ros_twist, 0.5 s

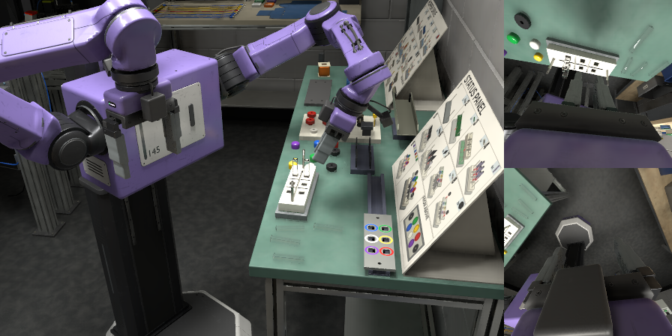R 390 -250 281, 0 0 -100, 0 -100 0, 94. L 439 164 130, -37 -21 -90, 51 -86 -1, 24. Camera 1029 -677 672, -60 63 -49, 74 67 -4

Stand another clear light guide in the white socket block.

right_twist: {linear: {x: 0.000, y: 0.000, z: 0.000}, angular: {x: 0.00, y: 0.00, z: 0.00}}
right_gripper: {position: 0.094}
left_twist: {linear: {x: 0.035, y: -0.137, z: -0.036}, angular: {x: 0.67, y: -1.02, z: 0.15}}
left_gripper: {position: 0.024}
